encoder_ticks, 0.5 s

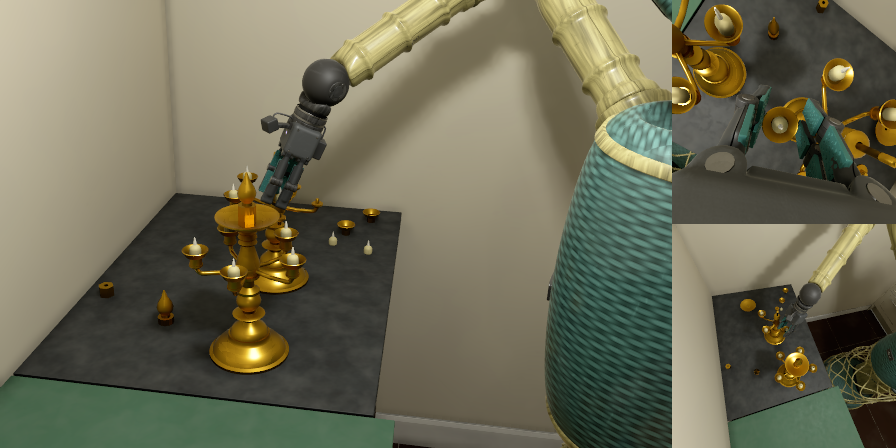R joints 139 33 38 113 112 38 26, 747 -106 238, 33 23 -92, 57 -82 -1, 43. Torso joints 583. Camera 98 1031 772, 38 -83 -42, -90 -43 3
3626,2418,2484,3337,3322,2482,2343,43,583

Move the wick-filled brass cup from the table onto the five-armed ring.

3618,2414,2477,3339,3307,2467,2354,33,583
